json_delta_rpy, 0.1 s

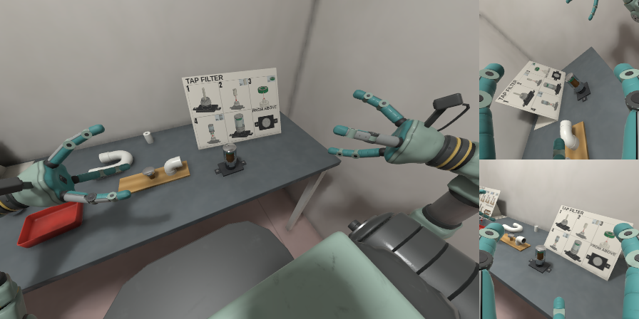R 260 -392 286, 90 43 -7, 38 -85 -38, 142, tips 0 -82 147, 71 41 147, -71 41 147. L 441 100 227, 9 -99 -7, -97 -8 -22, 142, tips 0 82 147, 71 -41 147, -71 -41 147. Base. Head -27 46. Camera 95 -38 494, 62 -32 -72, -46 -89 0

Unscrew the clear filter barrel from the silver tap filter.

{"right": {"position": {"x": 0.3, "y": -0.3, "z": -0.4}}, "left": {"position": {"x": -0.1, "y": 0.0, "z": 0.1}}}
